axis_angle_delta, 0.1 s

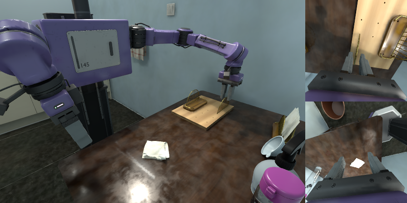R 406 -203 179, 3 24 -97, -99 10 0, 69. L 493 459 89, 0 0 -100, -100 1 0, 22. Base. Camera 757 -278 419, -66 60 -45, 68 73 -1

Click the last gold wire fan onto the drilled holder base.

right position: 0.0 0.0 0.0; rotation: 0.29 0.58 0.76 0.2
left position: -0.1 0.0 -2.1; rotation: 0.42 -0.89 -0.17 0.1
base: 0.0 0.0 0.0
